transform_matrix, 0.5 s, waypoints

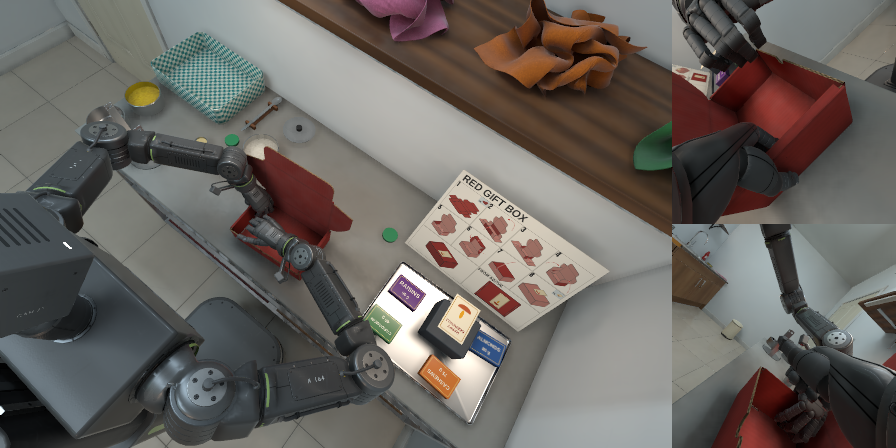R 388 19 97, -1 51 -86, -1 86 51, 0, tips 54 80 66, 19 47 71, 4 48 75, -10 45 70, -25 42 61. L 461 109 26, 0 21 -98, -1 98 21, 5, tips 14 -31 105, 21 -49 107, 3 -48 107, -11 -63 100, -23 -64 92. Base. Camera 206 -308 967, 37 19 -91, 61 -79 8
right matrix: -1.000 -0.006 -0.006 0.388 -0.008 0.858 0.514 0.019 0.002 0.514 -0.858 0.097; gripper: 0.000; thumb: 0.054 0.080 0.066; index: 0.019 0.047 0.071; middle: 0.004 0.048 0.075; ring: -0.010 0.045 0.070; little: -0.025 0.042 0.061
left matrix: -1.000 -0.010 -0.001 0.461 -0.010 0.978 0.210 0.109 -0.002 0.210 -0.978 0.026; gripper: 0.005; thumb: 0.014 -0.031 0.105; index: 0.021 -0.049 0.107; middle: 0.003 -0.048 0.107; ring: -0.011 -0.063 0.100; little: -0.023 -0.064 0.092
base: 0.000 0.000 0.000

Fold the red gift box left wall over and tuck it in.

right matrix: -1.000 -0.005 -0.004 0.381 -0.007 0.857 0.516 0.094 0.000 0.516 -0.857 0.088; thumb: 0.055 0.080 0.066; index: 0.019 0.043 0.061; middle: 0.005 0.043 0.065; ring: -0.010 0.041 0.061; little: -0.025 0.039 0.053
left matrix: -1.000 -0.008 -0.003 0.460 -0.008 0.978 0.210 0.110 0.001 0.211 -0.978 0.023; gripper: 0.001; thumb: 0.015 -0.051 0.096; index: 0.018 -0.037 0.102; middle: 0.004 -0.039 0.103; ring: -0.011 -0.064 0.100
base: 0.000 0.000 -0.001
